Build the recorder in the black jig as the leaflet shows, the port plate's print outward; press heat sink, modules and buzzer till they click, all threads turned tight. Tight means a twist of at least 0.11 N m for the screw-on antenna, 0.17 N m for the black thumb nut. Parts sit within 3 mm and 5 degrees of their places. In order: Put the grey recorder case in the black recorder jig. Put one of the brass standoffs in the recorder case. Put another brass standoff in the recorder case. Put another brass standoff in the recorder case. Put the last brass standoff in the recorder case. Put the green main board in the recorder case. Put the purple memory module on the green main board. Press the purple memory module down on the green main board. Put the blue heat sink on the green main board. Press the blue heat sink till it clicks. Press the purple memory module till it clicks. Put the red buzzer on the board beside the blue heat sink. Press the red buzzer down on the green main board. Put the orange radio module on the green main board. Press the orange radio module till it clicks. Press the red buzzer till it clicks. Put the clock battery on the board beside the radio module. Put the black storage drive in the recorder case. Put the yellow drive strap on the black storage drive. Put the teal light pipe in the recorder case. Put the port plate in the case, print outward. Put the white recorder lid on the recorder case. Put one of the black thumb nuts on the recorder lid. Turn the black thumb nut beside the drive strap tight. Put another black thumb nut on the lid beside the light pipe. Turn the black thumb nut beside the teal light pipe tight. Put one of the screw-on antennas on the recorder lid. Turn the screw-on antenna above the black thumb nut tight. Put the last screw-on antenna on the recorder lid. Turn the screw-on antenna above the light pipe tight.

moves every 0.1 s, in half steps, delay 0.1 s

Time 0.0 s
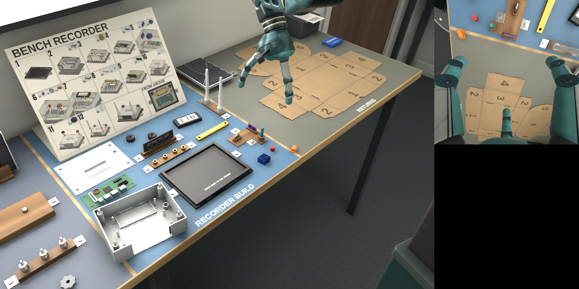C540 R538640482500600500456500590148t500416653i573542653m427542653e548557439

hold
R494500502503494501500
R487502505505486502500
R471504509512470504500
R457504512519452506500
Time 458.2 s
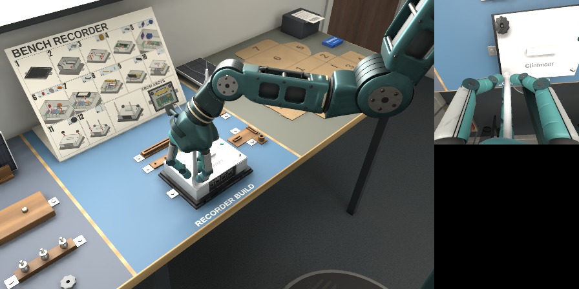C540 R488648402500600500599500514015t500484652i514508652m486508653e571586393

R500498502500400500500
R498498502500388500500
R498500502500384500500
R498500500500382500500
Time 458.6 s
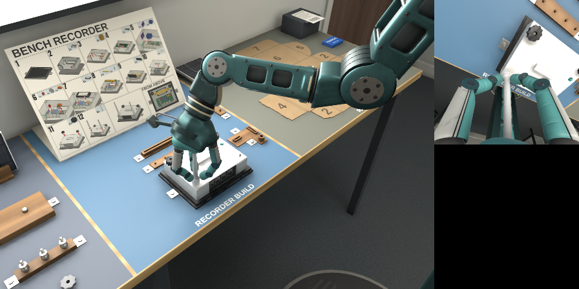C540 R488647402500600500567500574016t500483652i514508652m486508653e565584397

R498500500498382500500
R498498500498382500500
R500498502500384500500
R500500500500382500500
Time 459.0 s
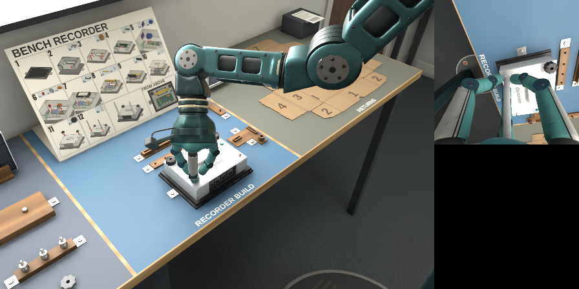C540 R488648402499600500490500600017t500483652i514508652m486508653e551577401

R500500500500384498500
R498498498500382498500
R498498498500382500500
R500498498500382500500
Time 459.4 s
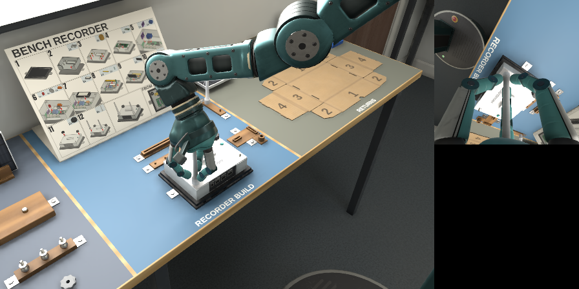C540 R488648402500600500420500560017t500483652i514508652m486508653e536566401

R502500498500384500500
R502500498500384500500
R500500500502384500500
R500500500502382500500
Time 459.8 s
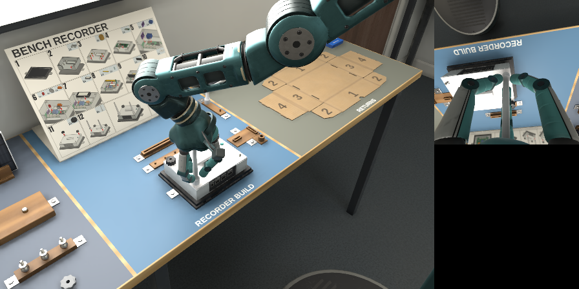C540 R488647402499600499402499482017t500483652i514508652m486508653e531563395

R500500500502382500500
R502500500500382500500
R502500500500382500500
R502500500502384500500
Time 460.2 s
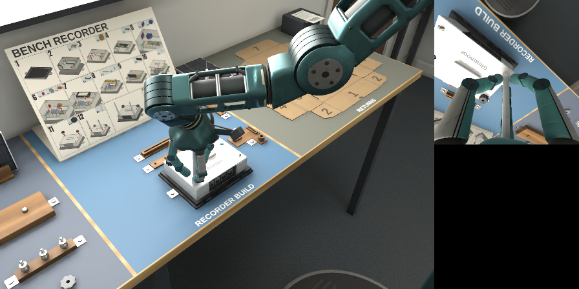C540 R488647402500600499447499415017t500483652i514508652m486508653e541572389

R502500500502384500500
R502500500500384500500
R502500500500382500500
R502502500500382500500
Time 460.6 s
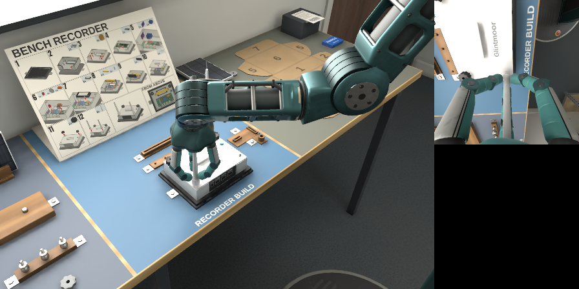C540 R488647402500600500526499403017t500483652i514508652m486508653e556581388

R502500500500386500500
R502500502500390502500
R500500502500408502500
R498500502500446502500
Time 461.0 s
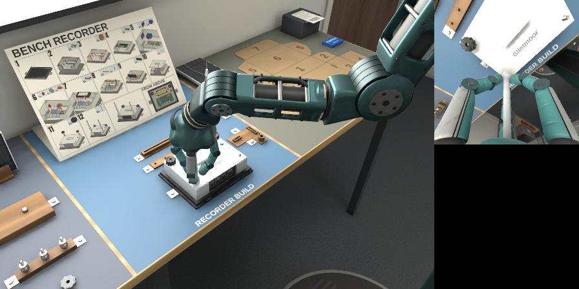C540 R488647402500600500587500451017t500483652i514508652m486508653e568585390

hold
hold
hold
hold
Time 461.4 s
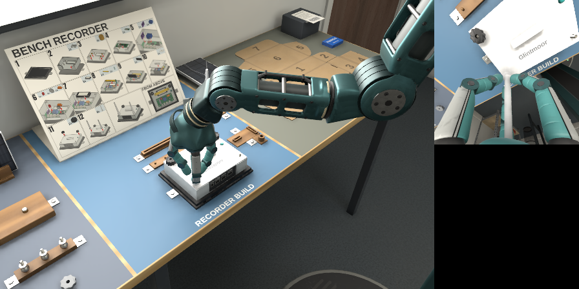C540 R488647402500600500593500464017t500483652i514508652m486508653e570586391

R502500502
R504500502
hold
hold
hold
